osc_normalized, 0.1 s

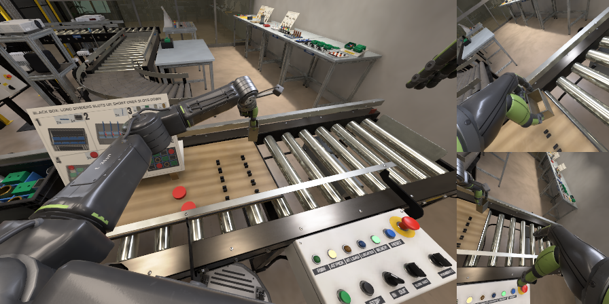R 404 -296 435, 0 0 -100, 100 0 0, 96, tips 15 -12 123, 21 106 124, 4 106 125, -13 107 122, -28 104 102. L 657 0 162, 2 -21 -98, -99 -13 1, 36, tips 15 -12 124, 15 -80 125, 7 -45 63, -10 -42 56, -22 -41 51. Base. Head 10 47. Camera 103 11 560, 67 12 -73, 17 -98 0

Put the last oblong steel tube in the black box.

[0.000, 0.000, 0.000, 0.000, 0.000, 0.000, -1.00, 0.000, 0.000, 0.000, 0.000, 0.000, 0.000, 0.000, 0.000, 0.000, 0.000, 0.000, 0.000, 0.000, 0.000, 0.000, -0.132, 0.025, 0.054, -0.029, 0.056, 0.044, 0.57, 0.000, 0.000, 0.000, 0.000, 0.000, 0.000, 0.000, 0.000, 0.000, 0.000, 0.000, 0.000, 0.000, 0.000, 0.000, 0.000, 0.000, 0.000, 0.000, 0.000]
